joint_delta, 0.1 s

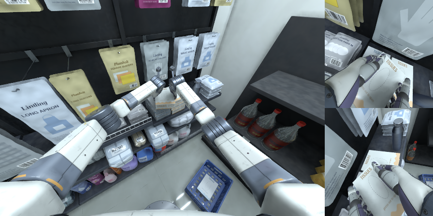R joints 60 1 -37 50 22 -66 106, 792 -20 992, 34 68 -65, 53 -71 -46, 30, tips 69 87 87, 32 127 113, 5 138 116, -21 130 111, -46 110 96. L joints 69 2 -66 47 34 -63 133, 791 -8 991, 46 -61 -65, -40 -79 46, 30, tips 68 -88 86, 32 -128 110, 6 -138 116, -21 -129 111, -46 -110 96. Torso joints 768. Base. Head 0 45. Camera 132 0 1482, 71 0 -71, 0 -100 0

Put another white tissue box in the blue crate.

R464524500602498451528498t500501499i501504497m501495504r501496503l502493505 L484532502601488456543498t499499500i500499499m501503502r501502501l502507505 B500500500 E500500
